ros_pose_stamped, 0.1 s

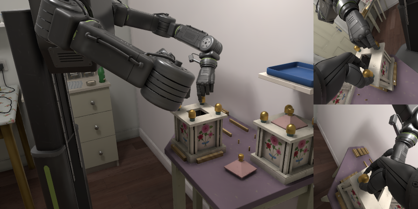R 347 54 177, -1 -1 -100, 62 78 -1, 11, tips 11 23 104, 13 58 105, 6 36 59, -8 33 53, -18 33 48. L 441 102 177, 0 1 -100, 31 95 1, 11, tips 15 -24 104, 13 -58 105, 5 -37 57, -8 -34 51, -18 -33 46. Base. Camera 352 -878 555, -8 92 -37, 100 6 -6
right_pose: {position: {x: 0.3475, y: 0.0539, z: 0.1768}, orientation: {x: -0.330, y: -0.944, z: 0.006, w: 0.003}}
right_gripper: {position: 0.0113}
right_thumb: {thumb_x: 0.0106, thumb_y: 0.0231, thumb_z: 0.1035}
right_index: {index_x: 0.0135, index_y: 0.0577, index_z: 0.1051}
right_middle: {middle_x: 0.0056, middle_y: 0.0364, middle_z: 0.0591}
right_ring: {ring_x: -0.0082, ring_y: 0.0334, ring_z: 0.0530}
right_little: {little_x: -0.0178, little_y: 0.0331, little_z: 0.0476}
left_pose: {position: {x: 0.4406, y: 0.1024, z: 0.1771}, orientation: {x: -0.156, y: -0.988, z: -0.004, w: 0.001}}
left_gripper: {position: 0.0112}
left_thumb: {thumb_x: 0.0150, thumb_y: -0.0236, thumb_z: 0.1041}
left_index: {index_x: 0.0133, index_y: -0.0581, index_z: 0.1053}
left_middle: {middle_x: 0.0052, middle_y: -0.0367, middle_z: 0.0571}
left_ring: {ring_x: -0.0078, ring_y: -0.0337, ring_z: 0.0511}
left_little: {little_x: -0.0178, little_y: -0.0331, little_z: 0.0465}
base: {forward: 0.0000, left: 0.0000, turn_left: 0.000}

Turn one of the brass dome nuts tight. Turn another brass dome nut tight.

right_pose: {position: {x: 0.3479, y: 0.0537, z: 0.1773}, orientation: {x: -0.083, y: -0.997, z: 0.007, w: 0.002}}
right_gripper: {position: 0.0111}
right_thumb: {thumb_x: 0.0115, thumb_y: 0.0236, thumb_z: 0.1032}
right_index: {index_x: 0.0133, index_y: 0.0581, index_z: 0.1052}
right_middle: {middle_x: 0.0056, middle_y: 0.0364, middle_z: 0.0595}
right_ring: {ring_x: -0.0083, ring_y: 0.0335, ring_z: 0.0531}
right_little: {little_x: -0.0174, little_y: 0.0331, little_z: 0.0478}
left_pose: {position: {x: 0.4410, y: 0.1022, z: 0.1774}, orientation: {x: 0.097, y: -0.995, z: -0.004, w: 0.002}}
left_gripper: {position: 0.0120}
left_thumb: {thumb_x: 0.0128, thumb_y: -0.0237, thumb_z: 0.1039}
left_index: {index_x: 0.0130, index_y: -0.0599, index_z: 0.1053}
left_middle: {middle_x: 0.0051, middle_y: -0.0368, middle_z: 0.0571}
left_ring: {ring_x: -0.0078, ring_y: -0.0337, ring_z: 0.0512}
left_little: {little_x: -0.0175, little_y: -0.0331, little_z: 0.0466}
base: {forward: 0.0001, left: 0.0000, turn_left: 0.000}
